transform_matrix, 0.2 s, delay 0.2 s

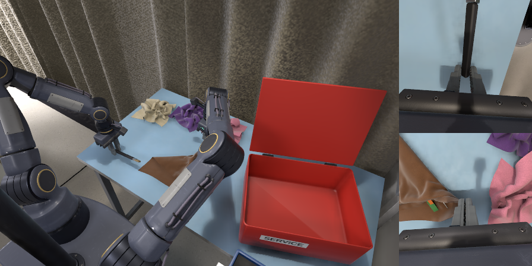R 610 -79 97, 0 18 -98, 100 0 0, 1. L 381 227 43, 0 -6 -100, -100 -2 0, 16. Base. Camera -18 -448 868, 59 37 -72, 54 -84 0
right matrix: 0.000 1.000 -0.004 0.610 0.984 0.001 0.176 -0.079 0.176 -0.004 -0.984 0.097; gripper: 0.001
left matrix: 0.023 -1.000 -0.003 0.381 -0.998 -0.023 -0.057 0.227 0.057 0.005 -0.998 0.043; gripper: 0.016
base: 0.000 0.000 0.000

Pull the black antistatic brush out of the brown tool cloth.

right matrix: 0.001 1.000 -0.004 0.610 0.984 0.000 0.176 -0.079 0.176 -0.004 -0.984 0.097; gripper: 0.000
left matrix: 0.007 -1.000 -0.004 0.390 -0.998 -0.006 -0.057 0.281 0.057 0.005 -0.998 0.036; gripper: 0.000
